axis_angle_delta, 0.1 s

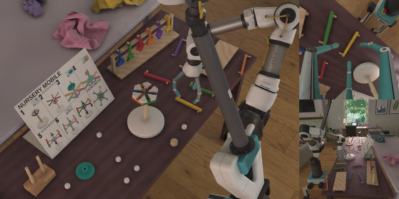R 453 -271 75, 0 6 -100, 5 100 6, 80, tips 0 -45 200, 41 24 200, -41 24 200. Base. Camera 2 836 1574, 31 -52 -79, -87 -50 -1

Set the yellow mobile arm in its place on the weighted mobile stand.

position: 0.1 0.3 -1.9; rotation: 0.67 -0.73 -0.07 0.4; gripper: 6.0; thumb: 0.0 1.2 0.0; index: -1.0 -0.6 0.0; middle: 1.0 -0.6 0.0
base: 0.0 0.0 0.0
